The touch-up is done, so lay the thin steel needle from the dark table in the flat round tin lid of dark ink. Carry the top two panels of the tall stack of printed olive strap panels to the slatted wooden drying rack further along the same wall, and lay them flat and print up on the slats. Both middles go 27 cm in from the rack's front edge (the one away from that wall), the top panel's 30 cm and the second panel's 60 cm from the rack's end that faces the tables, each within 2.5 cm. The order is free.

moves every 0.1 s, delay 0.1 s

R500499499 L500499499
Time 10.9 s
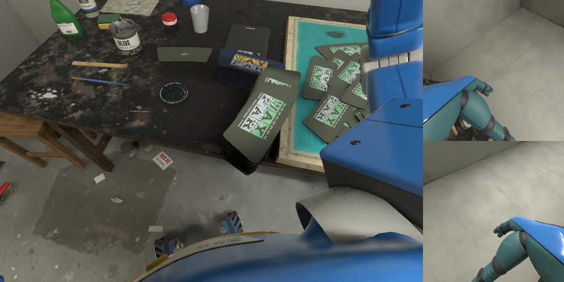C559 R542481372458487590588472538096t515488623i521606624m504606625e588562331 L408537337573486567568502427096t515512623i521394624m504394625e392604229 E481559

B499501496
B498505486
R501498498 B497510472
L500498498 B495515458
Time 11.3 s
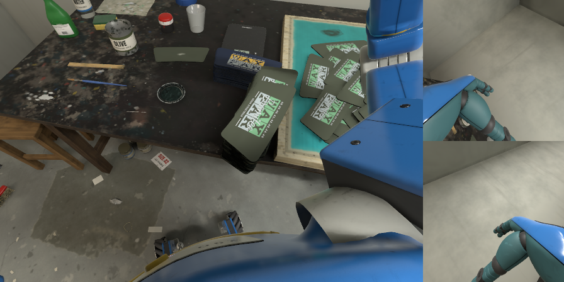C559 R542482372458487590588472538096t515488623i521606624m504606625e587562332 L408537337573487567568502427096t515512623i521394624m504394625e392604228 E481559

B494519447
B493523438
B492525431
B491526426
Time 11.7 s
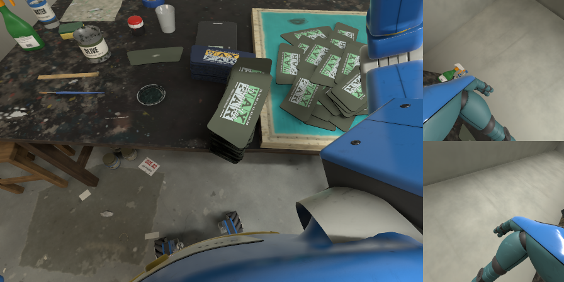C559 R542481372458487590588472538096t515488623i521606624m504606625e586562334 L408537337573487567568502427096t515512623i521394624m504394625e393604227 E481559

B492527425
B492526427
B493524432
B493521439
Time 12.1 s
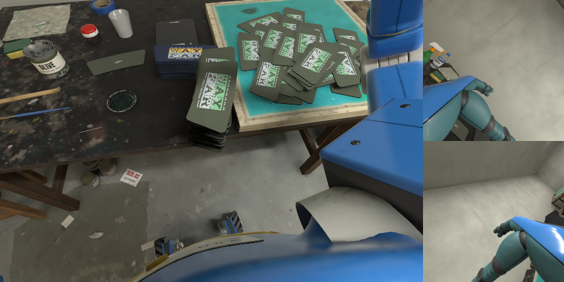C559 R542481372458487590588472538096t515488623i521606624m504606625e586562334 L408537337573486567568502427096t515512623i521394624m504394625e393604227 E481559

B494518448
B495514461
B497509474
B499504489
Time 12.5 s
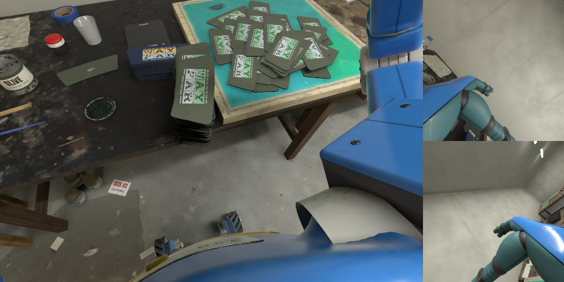C559 R542481372458487590588472538096t515488623i521606624m504606625e588562333 L408537338573486567568502427096t515512623i521394624m504394625e393604229 E481559

hold
hold
hold
hold
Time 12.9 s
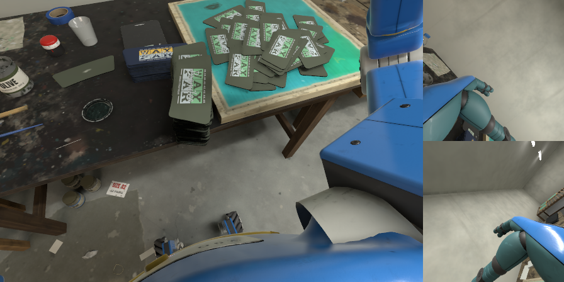C559 R542481372458487590588472538096t515488623i521606624m504606625e588562331 L408537337573487567568502427096t515512623i521394624m504394625e392604229 E481559

hold
hold
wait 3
Li498500500m500512501
Li496500500m500543488
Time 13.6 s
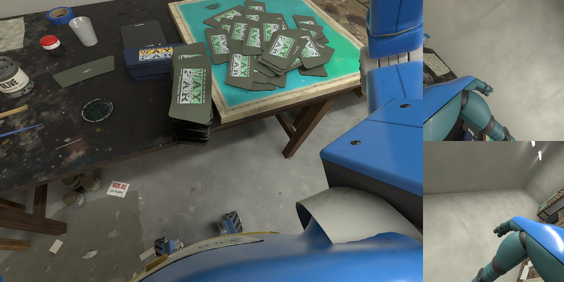C559 R542481372458487590588472538096t515488623i521606624m504606625e588562331 L408537337573487567568502427096t515512623i521394624m504394625e392604229 E481559

Li495500500m501559464
Li496500500m502546454
Lm502522464
hold
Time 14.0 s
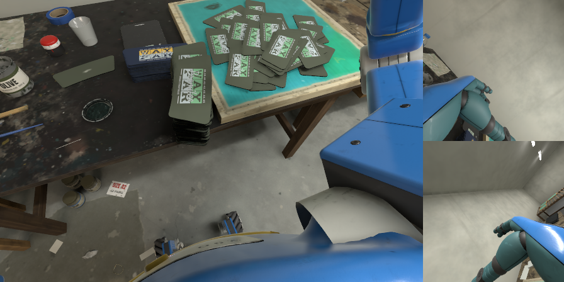C559 R542481372458487590588472538096t515488623i521606624m504606625e588562331 L408537337573487567568502427073t515512623i516395624m505453587e392604229 E481559

Lm500502493
Lm500501495
R500504497497499501500t500510501i500490501m500489500 L499501497499500502500t500490501i500515501m500500496
R499514493490497503500t500512501i500488501m500488500 L496505494496499507500t500488501i500517499
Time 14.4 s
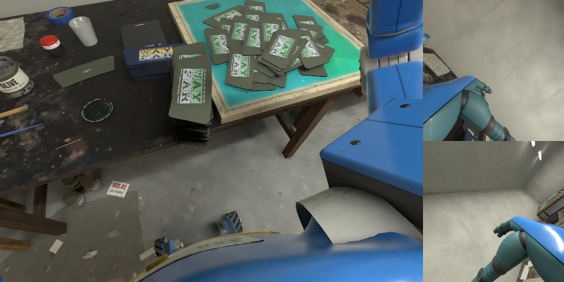C559 R542482372458488590588472538096t515488623i521605624m504606625e588562331 L408537337573487567568502427071t515512623i516395624m506457576e392604229 E481559

R498523489484495505500t500512501i500486501m500488500 L493509491493498512500t500487501i500515496
R496528486481494506500t500512500i500489500m500488500e492498504 L491512489492497514500t500490497i500513484
R496530486480493506500t500512500i500489500m500488500e527479490 L490514489491497515500t500489491i500511484
R497532486478493506500t500512500i500490500m500488500e557459474 L490515488491497517500t501487483i501510488
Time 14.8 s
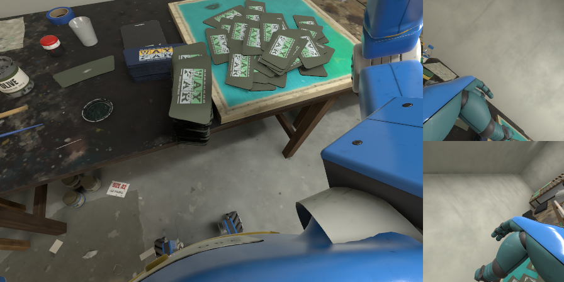C559 R540493368451505587586489549071t515504625i521588626m504590625e585563332 L405543334571506570570506429044t515496623i516418616m506456574e388600223 E481559

R501535485476494507500t500512500i500489500m500488500e555460469 L492514487491497517500t500490485i501510496
R500537485475493508500t500511500i500488500m500488500e537475474 L492515487490497518500t500489490i501510500
R498537486475492508500t500510500i500488500m500488500e522490481 L490516489489497518500t501489496i502512500
R496539487474492507500t500509500i500494500m500495500e513501488 L489517490489496518500t501490499i501508500
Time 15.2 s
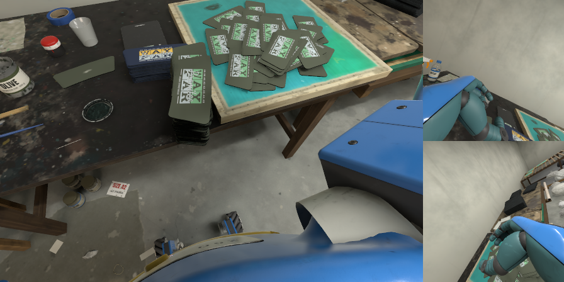C559 R539509362441527576581516557042t515518625i521575626m504575625e604549322 L400551330563534570571514431024t516482607i517431608m506456574e382592215 E481559

R496539487475492507500t500502500i500495500m500495500e512506488 L490516489490496518500t502490499i501506499
R497538486476492507500t500503500m500497500e512507486 L491516488490497518500t501493500i500504500
R498538486475492507500i500497499m500498499e513507484 L491516488490497518500t500494500
R497538487475492507500t501509498i500494498m500497499e515508482 L491517488489497518500t499503499i500503499
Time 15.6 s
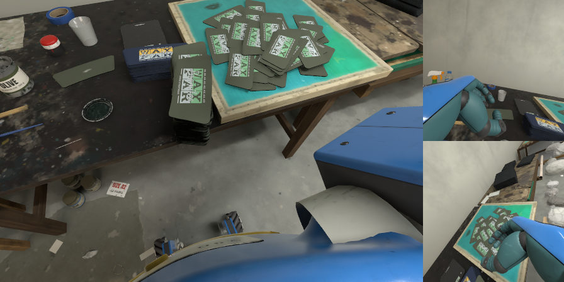C559 R537527356430544556571545554031t515523625i521568626m504569625e611551316 L395559325547559566569522431008t518471607i518438608m506456574e378584208 E481559

R497539487475492507500t500503500i500498500m500499500e515510481 L491518489489496518500t500498498i501507497m500500498
R497539487475492508500t500506499i500496500m500497500e514511480 L491517489490496518500t500498500i500501500m500500501
R497539487476492508500t499498501i500503501m500501501e514512479 L491517489490497518500t501497501i500499501m500500501
R497539487476493507500m500501500e513509480 L491518489489497518500t500497501m500500501
